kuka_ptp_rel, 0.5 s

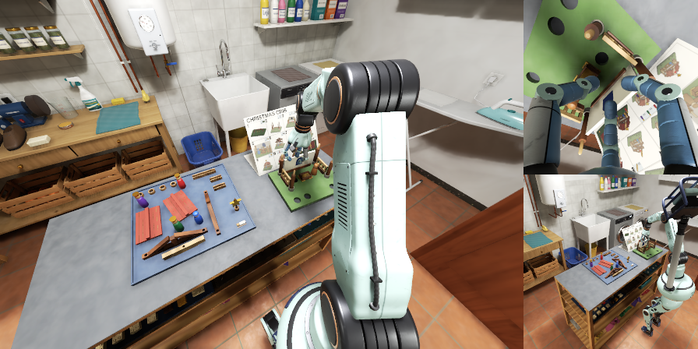R joints 28 28 87 6 58 -34, 483 -245 165, 3 2 -100, 100 6 3, 32, tips 0 -24 146, 21 12 146, -21 12 146. Torso joints 292. Base. Camera 41 171 684, 60 -33 -73, -48 -87 0

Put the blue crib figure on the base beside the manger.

PTP_REL {A1 -14.93, A2 -2.82, A3 6.05, A4 -2.80, A5 -4.26, A6 17.64}
GRIP(32.5)
